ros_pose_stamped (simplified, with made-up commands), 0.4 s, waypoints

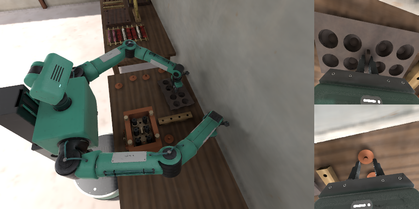R 779 -159 808, 0 0 -100, -1 -100 0, 39. L 710 262 787, 0 0 -100, 10 -100 0, 12. Base. Camera 373 -503 1788, 13 55 -83, 97 -24 0
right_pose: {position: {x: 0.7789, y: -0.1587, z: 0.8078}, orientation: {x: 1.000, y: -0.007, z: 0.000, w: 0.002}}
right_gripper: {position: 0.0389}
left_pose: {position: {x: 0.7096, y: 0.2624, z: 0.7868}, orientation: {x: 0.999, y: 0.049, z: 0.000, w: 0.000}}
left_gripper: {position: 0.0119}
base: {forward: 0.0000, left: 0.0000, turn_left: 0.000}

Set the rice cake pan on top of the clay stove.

right_pose: {position: {x: 0.7782, y: -0.1589, z: 0.8089}, orientation: {x: 1.000, y: -0.007, z: 0.000, w: 0.002}}
left_pose: {position: {x: 0.6842, y: 0.2362, z: 0.8501}, orientation: {x: 0.999, y: 0.048, z: 0.001, w: 0.001}}
left_gripper: {position: 0.0000}
base: {forward: -0.0001, left: 0.0000, turn_left: 0.000}
